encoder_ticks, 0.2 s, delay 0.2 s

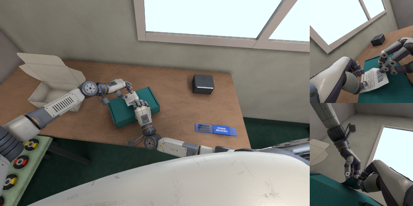R joints 9 15 -61 80 -111 -59 132, 516 -3 115, 93 20 -30, 32 -2 95, 0, tips 14 43 124, 19 52 126, 4 54 125, -12 48 120, -27 50 109. L joints 54 32 -78 77 104 -27 -42, 590 21 116, 6 -36 -93, -48 81 -34, 22, tips 15 -28 125, 21 -65 125, 4 -66 125, -12 -66 121, -27 -68 109. Torso joints 770. Base. Head -14 57. Camera 117 -17 718, 52 -13 -84, -24 -97 0
2151,2222,1356,2957,786,1377,3547,0,14,43,124,19,52,126,4,54,125,-12,48,120,-27,50,109,2660,2414,1161,2928,3234,1746,1567,22,15,-28,125,21,-65,125,4,-66,125,-12,-66,121,-27,-68,109,770,0,0,2048,1887,2699

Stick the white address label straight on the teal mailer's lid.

2142,2223,1353,2964,783,1372,3542,0,21,66,112,20,34,118,5,47,121,-12,48,120,-27,50,109,2671,2389,1135,2914,3229,1767,1583,23,15,-27,125,21,-65,125,4,-66,125,-12,-66,121,-27,-68,109,771,0,0,2048,1887,2699
